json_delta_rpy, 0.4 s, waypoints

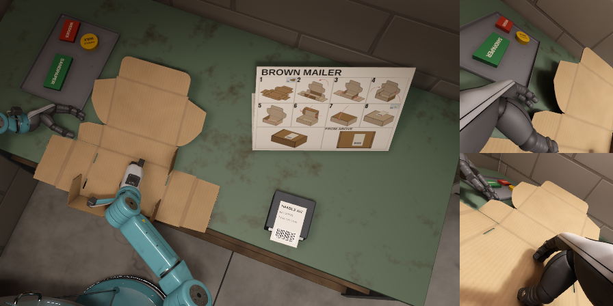R 513 44 838, 2 24 -97, 100 5 3, 62, tips 15 9 124, 21 83 125, 5 87 124. L 606 263 872, 5 -94 -34, -83 -23 51, 78, tips 15 -1 124, 21 -93 125, 4 -93 125. Base. Camera 324 -338 2173, 27 10 -96, 36 -93 0

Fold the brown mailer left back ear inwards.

{"right": {"position": {"x": -3.2, "y": -1.2, "z": -16.4}, "rotation": {"roll": -0.2, "pitch": 0.3, "yaw": -0.3}, "grip": 0.62, "thumb": {"thumb_x": 0.0, "thumb_y": 1.2, "thumb_z": 0.1}, "index": {"index_x": 0.0, "index_y": 1.4, "index_z": 0.0}, "middle": {"middle_x": -0.1, "middle_y": -3.3, "middle_z": 0.5}}, "left": {"position": {"x": -34.3, "y": -25.8, "z": 3.2}, "rotation": {"roll": 1.9, "pitch": -4.9, "yaw": -1.7}, "grip": 0.84, "thumb": {"thumb_x": 0.0, "thumb_y": 2.3, "thumb_z": 0.0}, "index": {"index_x": 0.0, "index_y": -1.1, "index_z": 0.0}, "middle": {"middle_x": 0.0, "middle_y": -1.2, "middle_z": 0.0}}, "base": {"forward": 0.0, "left": -0.1, "turn_left": 0.0}}
